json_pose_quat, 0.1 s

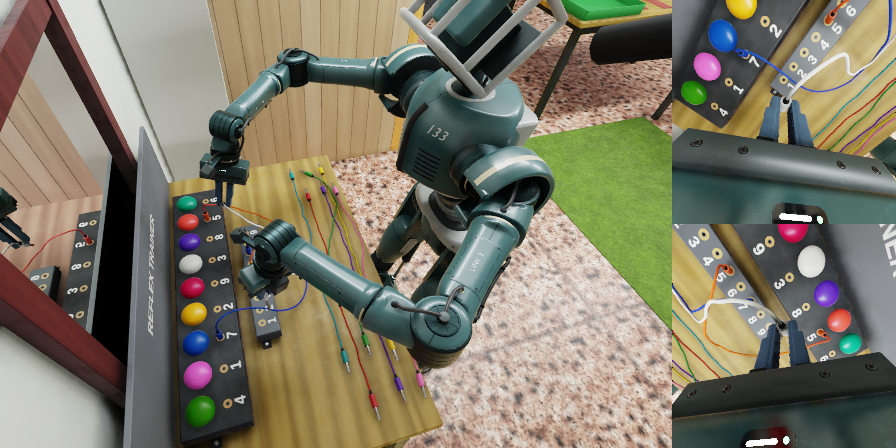R 578 -127 203, 23 15 -96, 93 -33 17, 12. L 524 164 200, 20 -15 -97, -90 -42 -12, 11. Base. Camera 511 611 930, -20 -61 -76, -96 29 2
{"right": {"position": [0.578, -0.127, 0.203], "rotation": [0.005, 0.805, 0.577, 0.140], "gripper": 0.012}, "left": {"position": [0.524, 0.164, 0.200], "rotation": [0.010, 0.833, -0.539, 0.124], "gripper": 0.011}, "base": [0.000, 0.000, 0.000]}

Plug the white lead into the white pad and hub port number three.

{"right": {"position": [0.613, -0.103, 0.197], "rotation": [-0.044, 0.817, 0.539, 0.199], "gripper": 0.000}, "left": {"position": [0.546, 0.126, 0.196], "rotation": [0.051, 0.840, -0.507, 0.183], "gripper": 0.000}}
